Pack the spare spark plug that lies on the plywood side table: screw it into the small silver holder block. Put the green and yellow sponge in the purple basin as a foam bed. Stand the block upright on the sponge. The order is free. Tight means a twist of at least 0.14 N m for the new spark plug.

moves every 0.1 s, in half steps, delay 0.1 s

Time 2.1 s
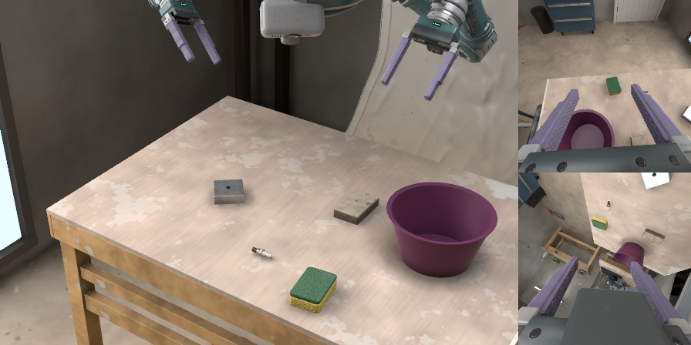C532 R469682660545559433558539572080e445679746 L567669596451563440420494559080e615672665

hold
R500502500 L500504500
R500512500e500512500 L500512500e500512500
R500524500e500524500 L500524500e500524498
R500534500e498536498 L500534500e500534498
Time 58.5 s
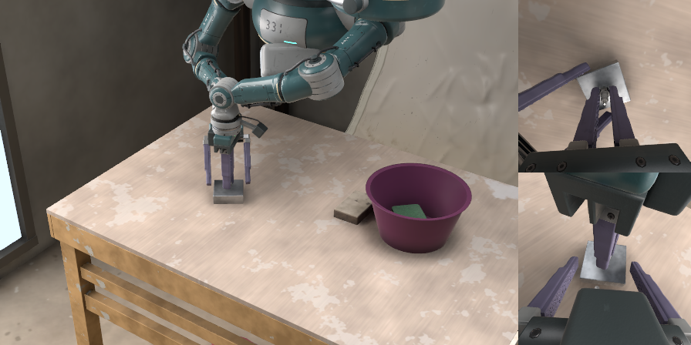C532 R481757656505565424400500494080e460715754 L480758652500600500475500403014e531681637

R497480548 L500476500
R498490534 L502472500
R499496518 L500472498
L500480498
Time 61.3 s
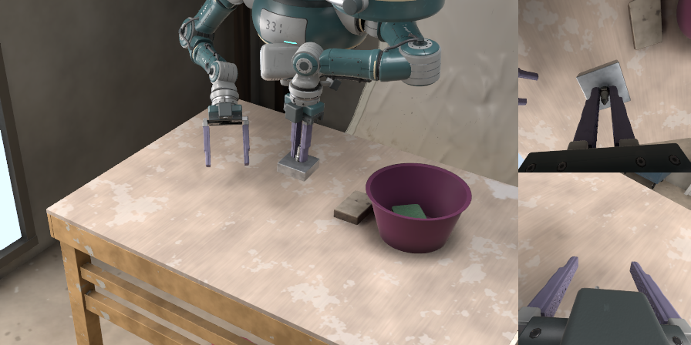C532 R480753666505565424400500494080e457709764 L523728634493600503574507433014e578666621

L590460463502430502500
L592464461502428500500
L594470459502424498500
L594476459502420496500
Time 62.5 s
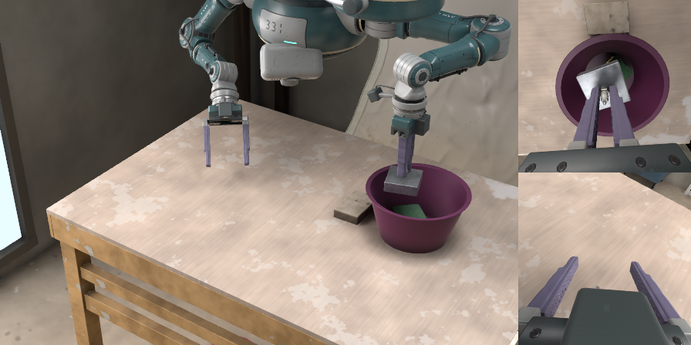C532 R480753666505565424400500494080e458709764 L577729616502600501549498587014e619664647

L528572508498444502500
L514562505498466502500
L508548502498486502500
L502536500
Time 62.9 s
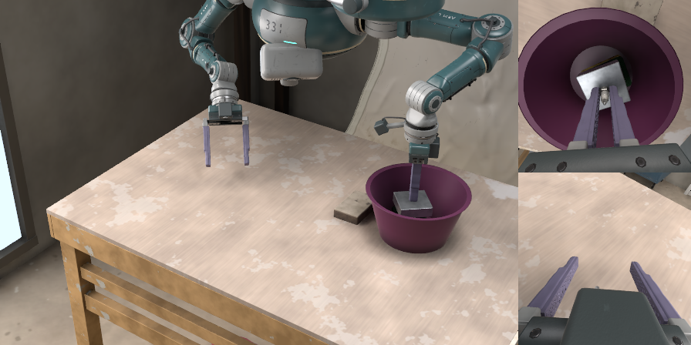C532 R480753666505565424400500494080e458709764 L582744617500600500515500599014e621665651

L500522500
L500512498500500500518
L500504500
hold
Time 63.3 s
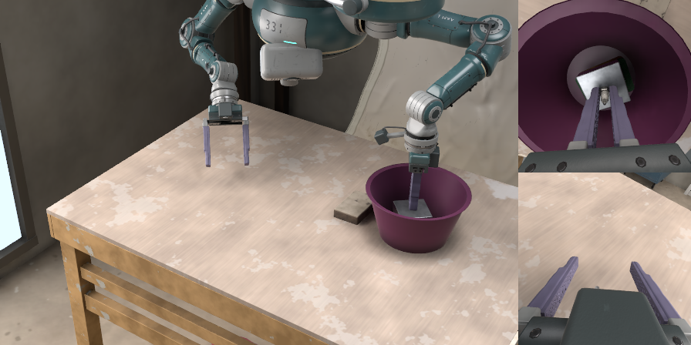C532 R480753666505565424400500494080e458709764 L582749617500600500515500599014e621666650

hold
hold
L500500500
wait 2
L500488500
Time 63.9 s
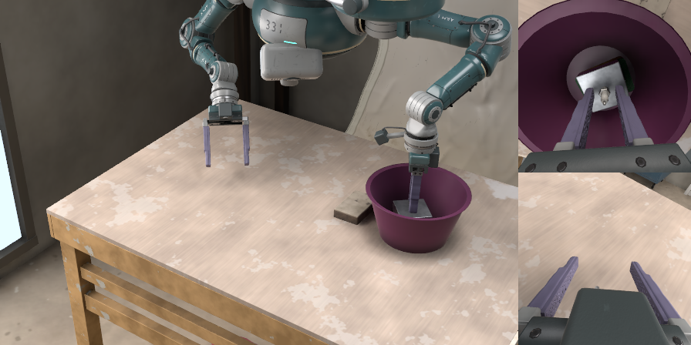C532 R480753666505565424400500494080e458709764 L582749617500600500515500599032e620666650

L500472500
L496452500500498498500
L490438499500492496540
L476440497501482490540
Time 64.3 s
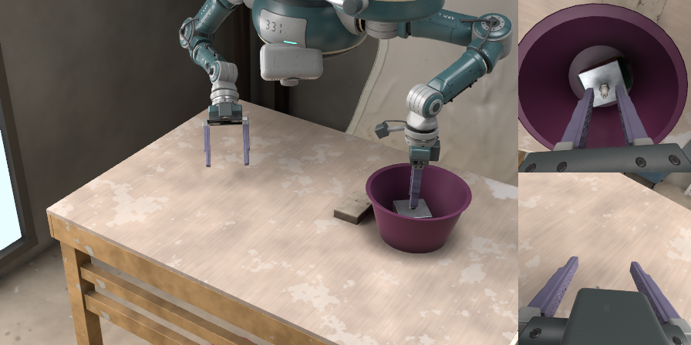C532 R480753666505565424400500494080e458709764 L582743617500600500514500599032e621665651

L464448492499472486540
L459456486493460488540
L463462482486454493536
L481468487482456505500
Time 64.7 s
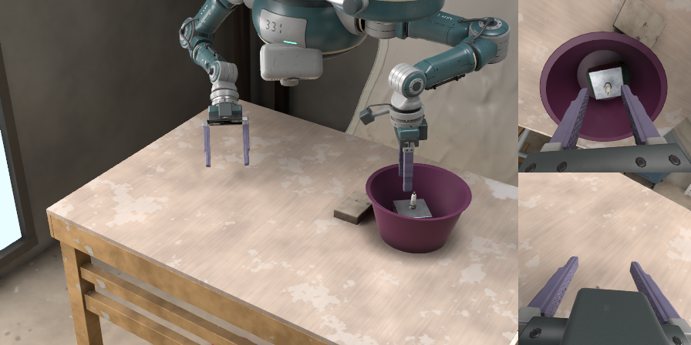C532 R480753666505565424400500494080e458709764 L575732615508600498495502600053e617665645

L498474494479462517500
L510480501481472521500
L512486503485484517500
L508492500491492510500e516506531
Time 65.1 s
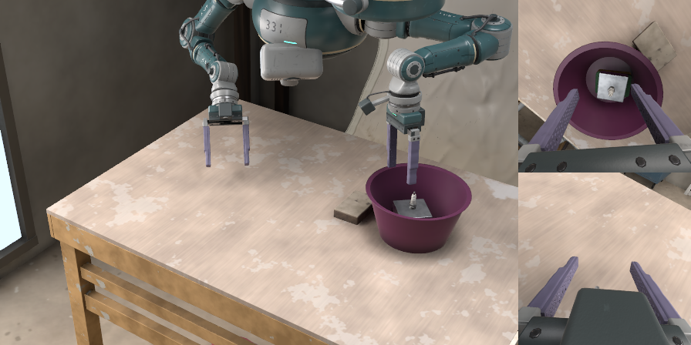C532 R480753666505565424400500494080e458709764 L574726614502599486467513594080e621664650

hold
hold
hold
hold
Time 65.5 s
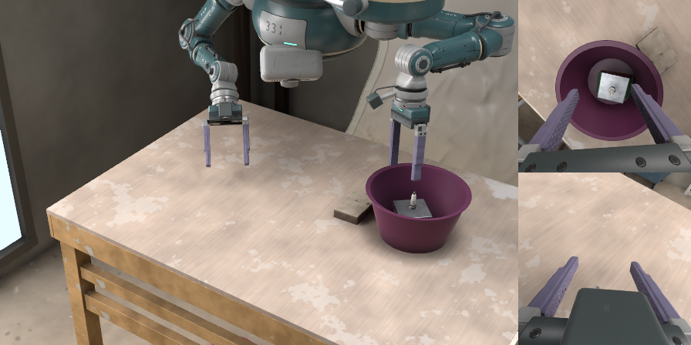C532 R480753666505565424400500494080e457710764 L575725614498598482463516592080e623665654

hold
hold
hold
hold
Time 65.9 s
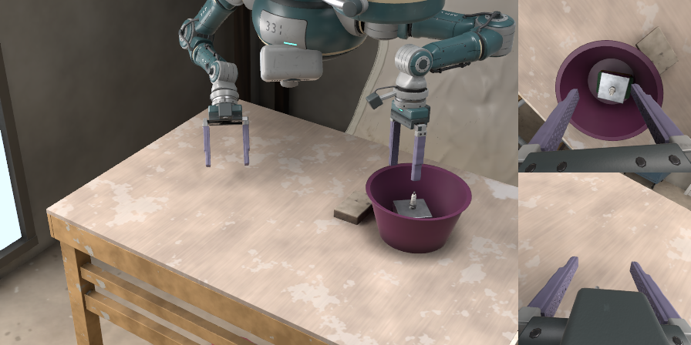C532 R480753666505565424400500494080e457710764 L575725614498598483463515592080e623665654

hold
hold
hold
hold
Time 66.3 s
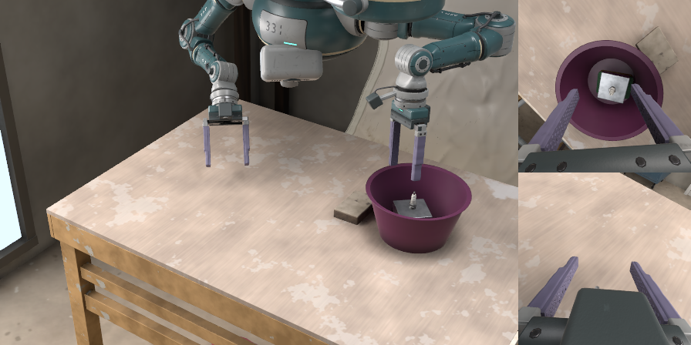C532 R480753666505565424400500494080e457710764 L575725614498598483463515592080e623665654

done
